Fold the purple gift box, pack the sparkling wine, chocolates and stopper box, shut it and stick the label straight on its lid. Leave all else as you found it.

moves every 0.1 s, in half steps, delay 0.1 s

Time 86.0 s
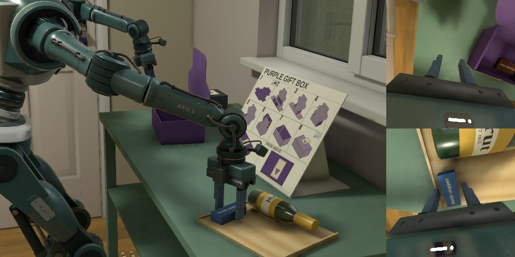C516 R520638555500600500569500428051e450558564 L458609776523597509535500406040e379541805

R500500500500500500497
hold
R500500500500500500497
hold
R500500500500500500497
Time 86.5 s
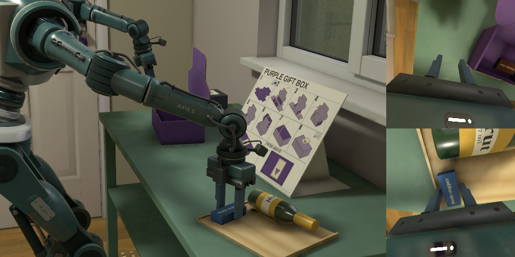C516 R520638555500600500569500428045e450558564 L458609776523597509535500406040e379541805

hold
R500500500500500500497
hold
R500500500500500500497
hold
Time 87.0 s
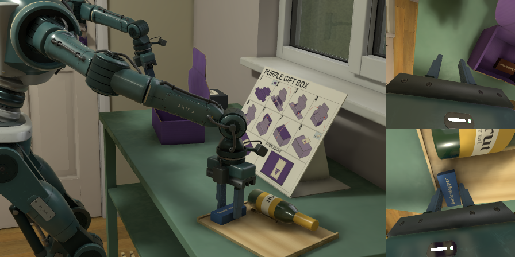C516 R520638555500600500569500428036e450558564 L458609776523597509535500406040e379541805

R500500500500500500497
hold
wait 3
R500476500
R500452504
R500442530500496500500
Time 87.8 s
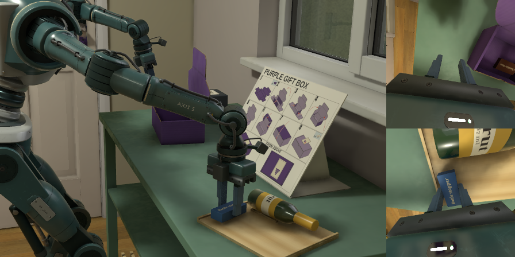C516 R520633555500600500570500428035e448556563 L458609776523597509535500406040e379541805

R498448560500492500500
R500466587500488500500
R499486600500486500500
R494496611500484500500
R491496609500484500500e515498511
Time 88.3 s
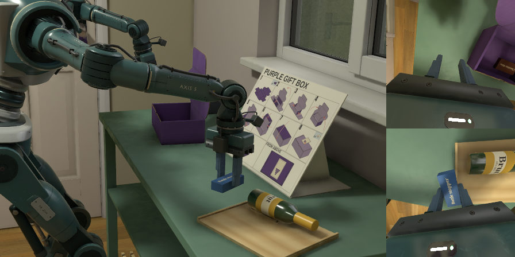C516 R520625578500600500577500437035e448554562 L458609776523597509535500406040e379541805

R486492609500484500500e519494512
R483490610502482501500e518498514
R478490608502482501500
R473490604500482500500
R469488604500480500500
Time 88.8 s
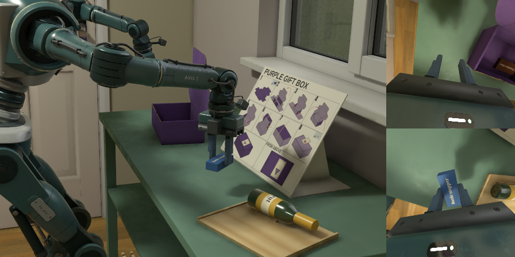C516 R514622607501600500587499450035e452554566 L458609776523597509535500406040e379541805

R464486604502480501500
R461486601502480501500
R459484602500480500500
R460484600500480500500
R458486599500480500500
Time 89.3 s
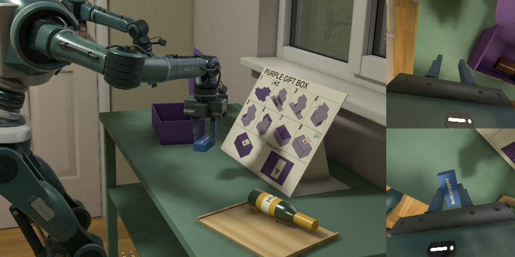C516 R503618635501600500594499467035e460556574 L458609776523597509535500406040e379541805

R456486599500482500500e536502548
R455486600500482500500
R455488600501482503500
R457488601501482503500
R461490603500482500500
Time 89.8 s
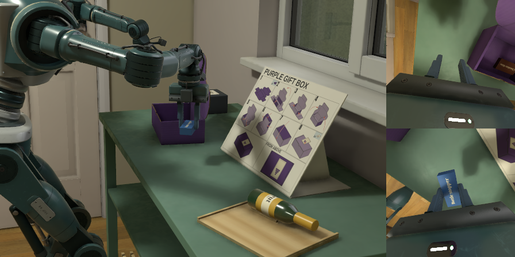C516 R491615662500600500599500484035e470558590 L458609776523597509535500406040e379541805

R462492604501482498500
R462492604500484500500e529500591
R465494603500484500500
R468496606502484501500
R472496607502486501500
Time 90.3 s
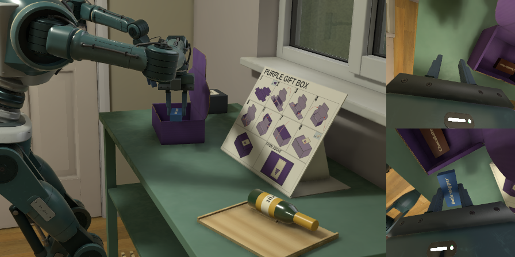C516 R482613690500600500600500500035e477559615 L458609776523597509535500406040e379541805

R473496608500486500500
R476498607501486498500
R479500606501486498500e488492606
R482500608500488500500
R484502609502488501500
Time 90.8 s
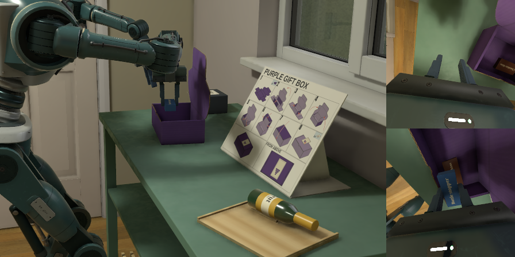C516 R475613719500600499599500512035e474559644 L458609776523597509535500406040e379541805

R483504606503488499500
R487502586501492498500
R492500564501494498500
R499500534
R500500511
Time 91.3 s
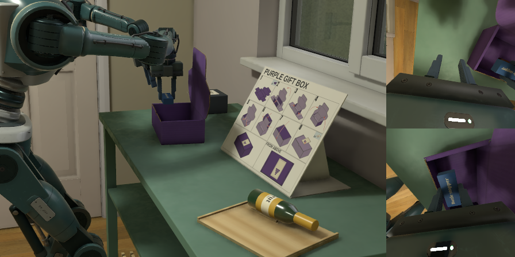C516 R472613739500600500598500519035e466558664 L458609776523597509535500406040e379541805

hold
hold
R501522498
R498546499
R496568498
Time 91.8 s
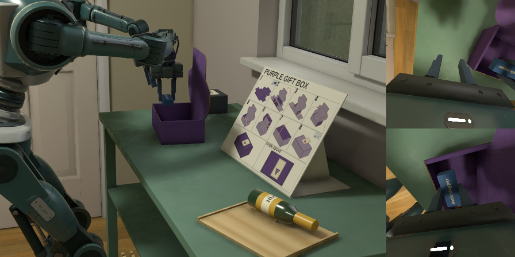C516 R472618739500600500598500519035e465561664 L458609776523597509535500406040e379541805

R496578498e490532502
R498578499
R500568500
R501550498
R501534498499498502508
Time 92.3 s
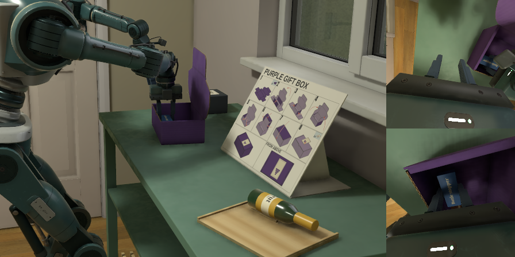C516 R471637739500600500598500519035e462569665 L458609776523597509535500406040e379541805

R500516500
R499506502500500500500
hold
hold
hold
R500476500
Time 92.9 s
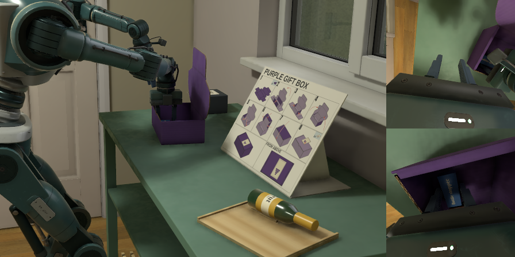C516 R471639739500600500598500519043e461570666 L458609776523597509535500406040e379541805

R500448500
R500420500
R500404496
R505404478e530450471
R509420454500498500505
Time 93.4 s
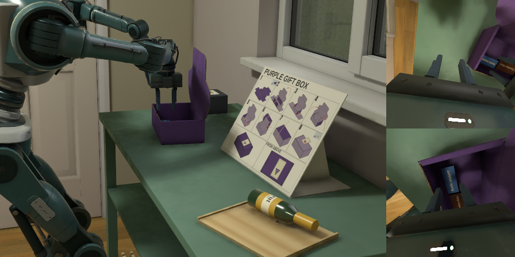C516 R472618737500600500598500520043e466560662 L458609776523597509535500406040e379541805

R513452423500494500500
R516480400499492502508
R520494391499492502500
R523498390499492502504
R523498390499490502500e519496395
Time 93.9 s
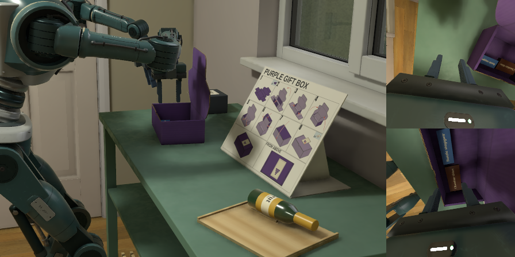C516 R477611712500600501597500526055e476559636 L458609776523597509535500406040e379541805

R525500391499490502504e510492394
R529500391497490501500
R530502393497490501505
R532502394499490502500
R535502393500490500504
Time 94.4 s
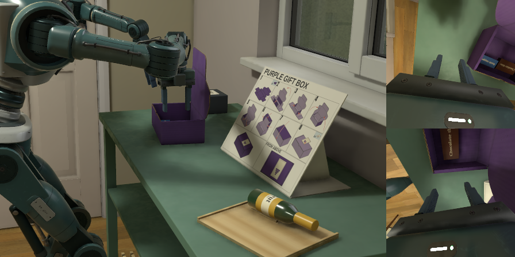C516 R485611683500600500594500535064e476557608 L458609776523597509535500406040e379541805

R538504395500490500500
R541506398499490502505
R545506400497488501500
R547508400498488499504e468484432
R549508401500490500500
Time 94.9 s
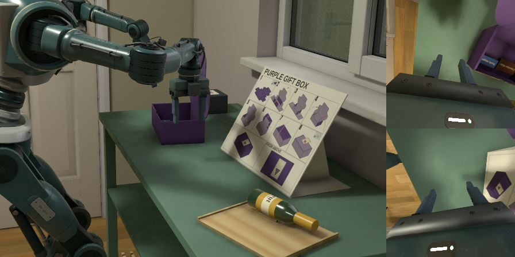C516 R496612655500600500590500545077e468555585 L458609776523597509535500406040e379541805

R550508402500490500500
R555508402500490500500
R556510404497490501500
R556510404497490501500
R555510406500490500503
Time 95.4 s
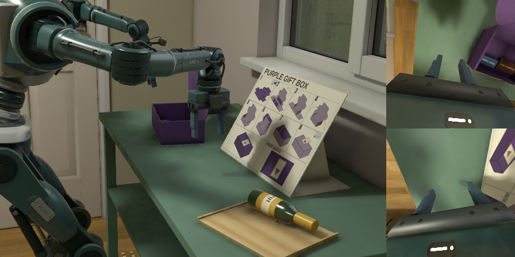C516 R511615629499600500585501553077e460554574 L458609776523597509535500406040e379541805

R558510405501490498500
R557510407500490500500
R558508405498490499500e502496501
R557508407498490499500e508496508
R559508408498492499500e510496513
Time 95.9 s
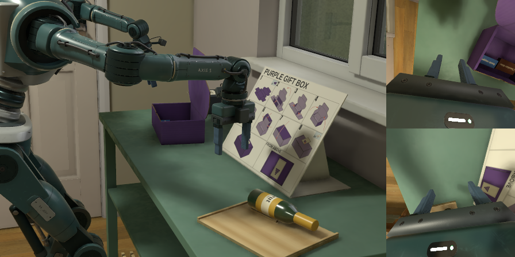C516 R527617603499600500580500560080e459553572 L458609776523597509535500406040e380540805

R556508409500492500500
R547504426500492500500
R534502445
R518502473
hold
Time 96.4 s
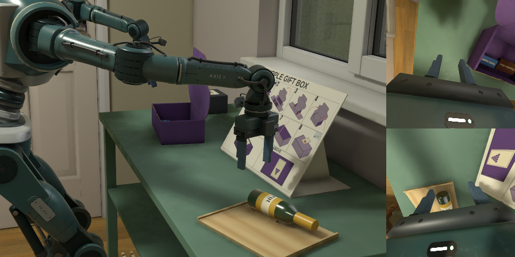C516 R537619586499600501577500564080e463554578 L458609776523597509535500406040e379541805

R502500501
hold
R500500500
hold
B500496500
B501489499
B501482499
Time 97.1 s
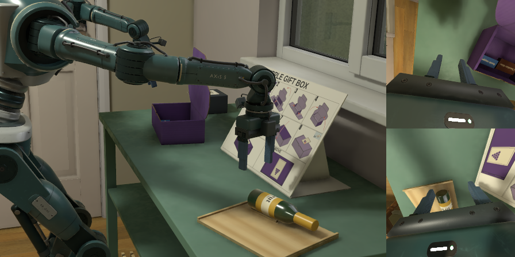C516 R538618585500600500577500564080e464554576 L459609775523597509535500406040e380541803

B501476498
B501471498
B502468498
B502466498
B502467498
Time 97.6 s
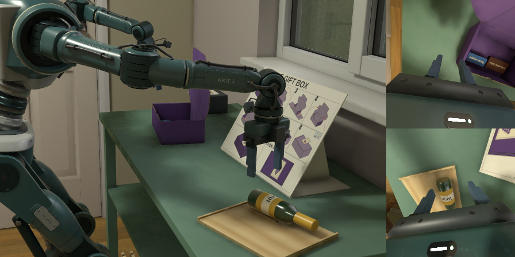C516 R543619570500600500577500563080e470554561 L465609761523597509534500406040e388541789

B501470498
B501474498
B501479499
B501485499
B501492500
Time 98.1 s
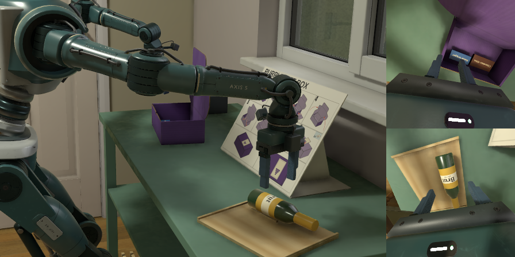C516 R549619556499600500578500563080e475554549 L472609747523597509534500406040e394541777

hold
hold
hold
hold
R500504500500500500490
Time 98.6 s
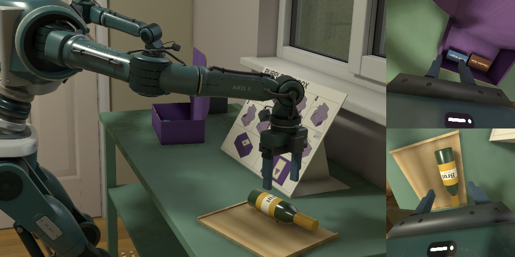C516 R549619555499600500578500563080e475554548 L472609746523597509534500406040e394541776

R497522501
R496544505500500500489
R497556503
R499558502501502498496
R500552500
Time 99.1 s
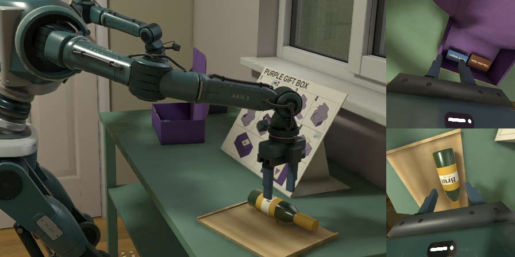C516 R548628555499600500578500563062e475559550 L472609746523597509534500406040e394541776

R500544500500500500500
R500526500
hold
hold
R500500500500500500460
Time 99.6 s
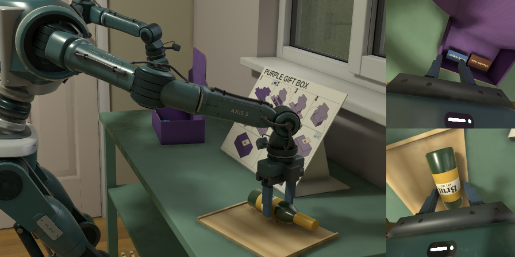C516 R548636556500600500578500562062e476562551 L472609746523597509534500406040e394541776

R500500500500500500460
R500500500500500500460
R500500500500500500460
R500500500500500500490
R500500500500500500490
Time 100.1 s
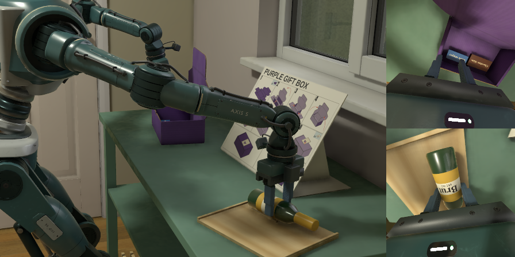C516 R548636556500600500578500562047e476562552 L472609746523597509534500406040e394541776

R500500500500500500490
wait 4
R500480500
R501458503
R495438517501502498500
R487434538502502496500
R479452561502504496500
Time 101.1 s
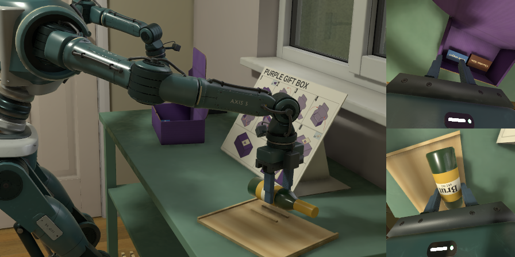C516 R547625559501600500579499562047e473557547 L473609746523597509534500406040e394541776

R473474582502506494500e487484479
R469484591502506494500e492490488
R469486587502506494500e496494494
R476490570503504497500e500496500
R482492553503502497500e502498501
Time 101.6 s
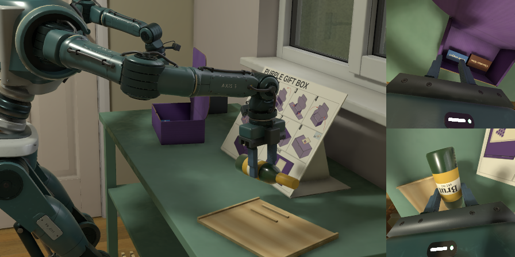C516 R540621581506600502582494558047e471555544 L472609746523597509534500406040e394541776

R490494529
hold
hold
hold
hold
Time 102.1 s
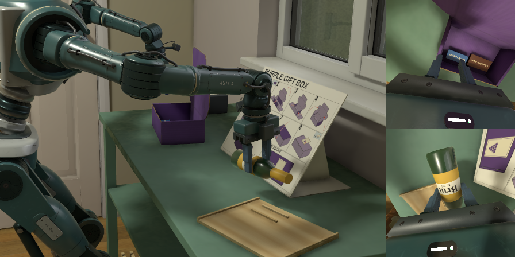C516 R538620584506600503582493557047e471555544 L473609746523597509534500406040e394541776

B500503499
B499507498
R499496502 B498512496
B498516494
B498521492
B497525491
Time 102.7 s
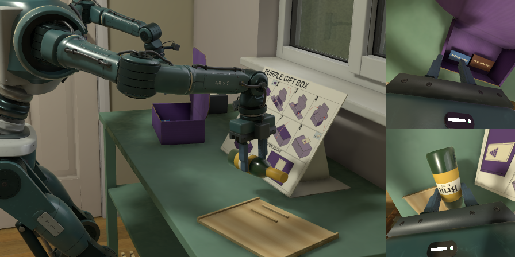C516 R535620587506600503583493556047e466555548 L471609750523597508532500405040e393541782

B496528490
B496531489
B496533488
B496535487
B495537487
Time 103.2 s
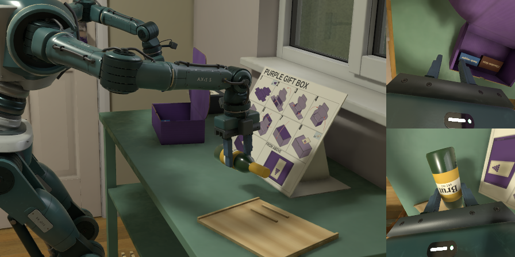C516 R525620596507600502585493553047e454555560 L468609760524597507528500404040e391541797

B495538487
B495537487
B496537486
B496535487
B496534488
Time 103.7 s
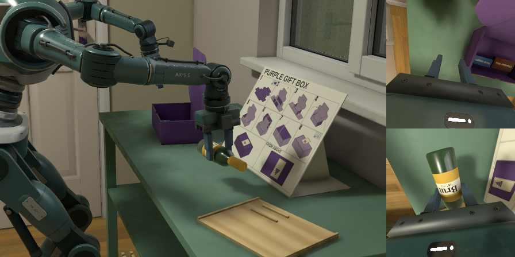C516 R513620607507600502587493548047e441555575 L465609774524597506523500403040e390541814

B496531489
B496528490
B497525491
B497521492
B498516494
